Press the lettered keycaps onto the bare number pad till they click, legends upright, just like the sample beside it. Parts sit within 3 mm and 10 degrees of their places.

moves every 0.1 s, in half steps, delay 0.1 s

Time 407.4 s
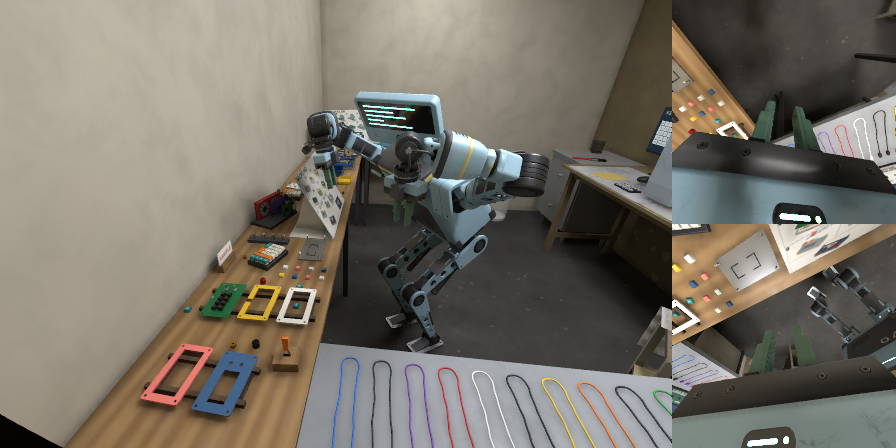C528 R493598513520598493534500594026e498567589 L543600444500600500566500425026e617563435

R500500500
hold
hold
B503503501
B507508504
B512513507
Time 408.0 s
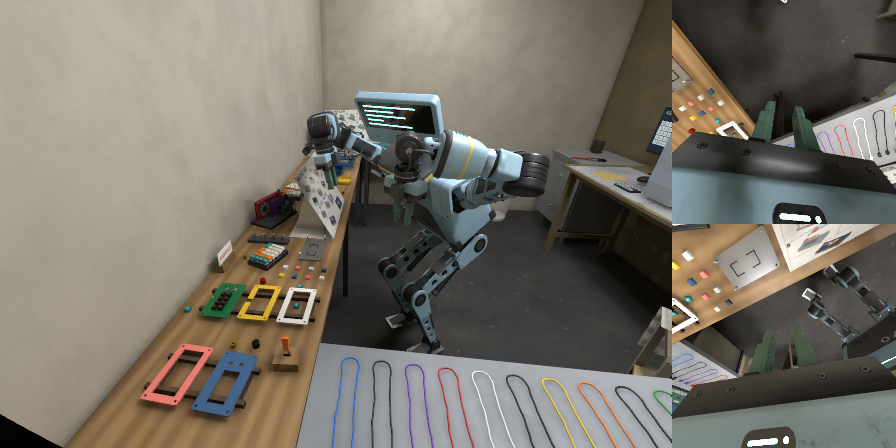C528 R493598512521598493534500594026e498567588 L543600444500600500567500425026e617563434

R500502496500500500500 B516518509
B520523511
B524527514
B527531516
B529533516
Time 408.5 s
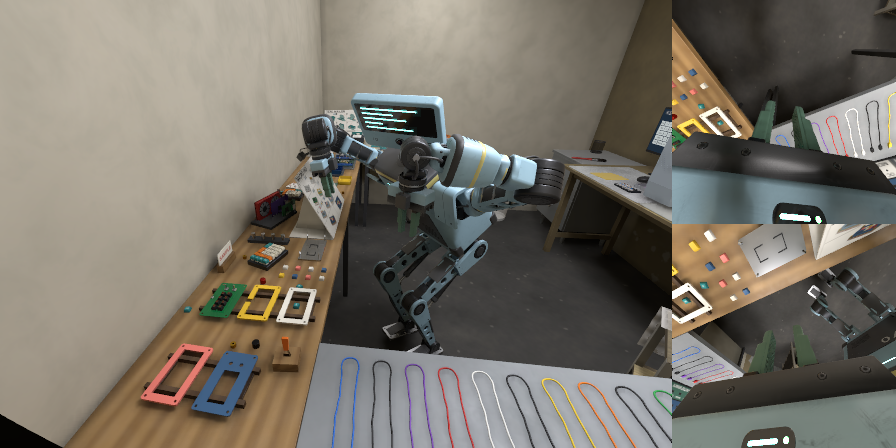C528 R491598492521598493530500596026e493567571 L544600426500600500570500428026e618563421

B530535517
B531536518
R500500498 B531536518
B531536518
B530534517
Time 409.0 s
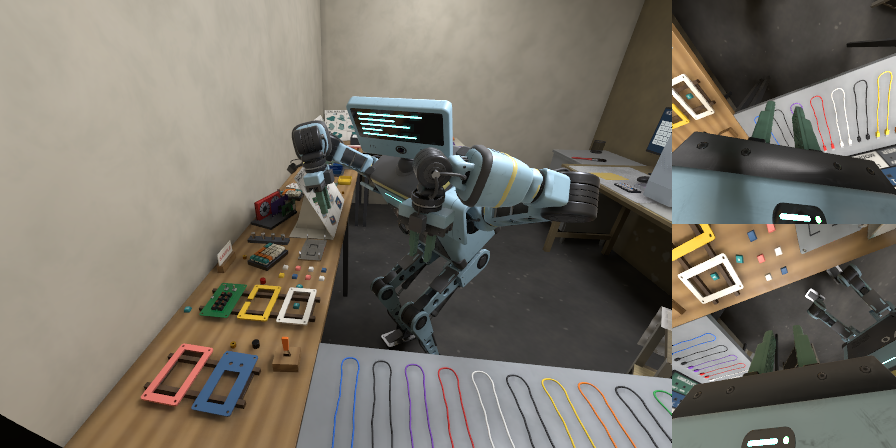C528 R488598459521598495523500597026e485567538 L546600396500600500574500433026e620563398

B527532516
B525529515
B522525513
B518520510
B514515507
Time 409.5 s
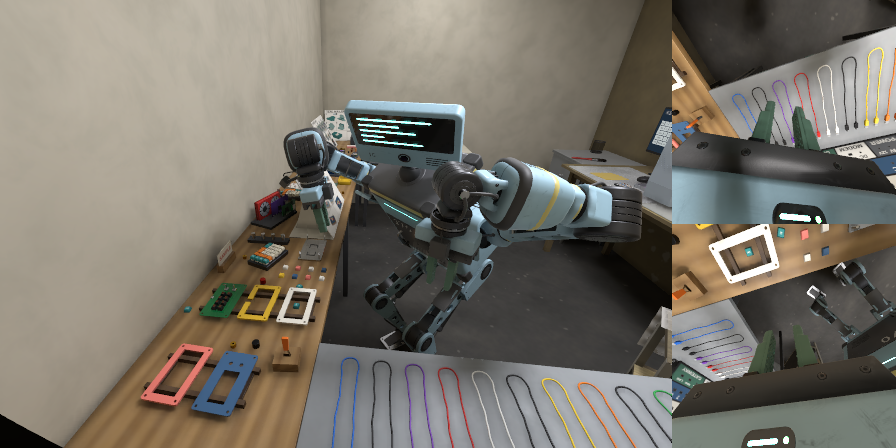C528 R488599431522598496518500598026e480567510 L549600373500600500578500438026e623563377

B509510505
B504505503
hold
hold
hold
